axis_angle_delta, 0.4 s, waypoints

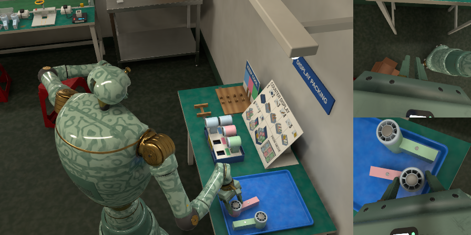R 256 -506 51, -9 -47 -88, -98 18 0, 68. L 454 316 213, 22 -37 -90, -87 -50 0, 14. Base. Camera -567 -765 1489, 57 41 -71, 56 -83 -2

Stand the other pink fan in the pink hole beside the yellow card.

right position: 0.0 0.0 0.0; rotation: 0.00 -0.90 -0.44 0.2; gripper: 5.1
left position: 0.0 0.0 0.0
base: 0.0 0.0 -0.1
